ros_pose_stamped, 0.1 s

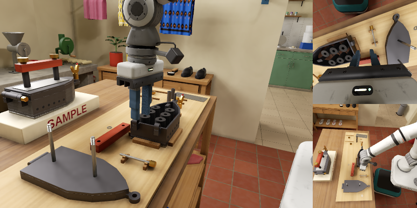R 487 181 947, 1 -1 -100, -6 100 -1, 29. Camera 175 529 1139, 57 -75 -34, -78 -62 5
pose: {position: {x: 0.4875, y: 0.1815, z: 0.9465}, orientation: {x: -0.032, y: 0.999, z: -0.005, w: 0.005}}
gripper: {position: 0.0294}

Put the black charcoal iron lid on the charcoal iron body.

pose: {position: {x: 0.4855, y: 0.1987, z: 0.9495}, orientation: {x: 0.052, y: 0.999, z: -0.002, w: 0.007}}
